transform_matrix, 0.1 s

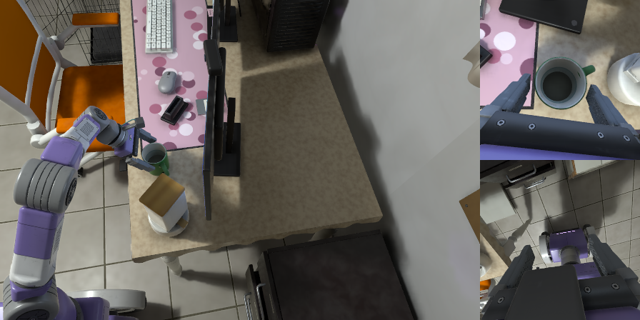R 463 6 329, 0 0 -100, 0 -100 0, 94. L 269 604 201, 57 0 -82, 0 -100 0, 94. Camera 460 48 1209, 8 46 -88, 100 -6 6
right matrix: 1.000 -0.002 0.000 0.463 -0.002 -1.000 0.000 0.006 0.000 0.000 -1.000 0.329; gripper: 0.094
left matrix: 0.820 -0.001 0.573 0.269 -0.003 -1.000 0.003 0.604 0.573 -0.004 -0.820 0.201; gripper: 0.094

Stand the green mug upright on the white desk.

left matrix: 0.820 -0.001 0.573 0.257 -0.002 -1.000 0.002 0.603 0.573 -0.003 -0.820 0.228
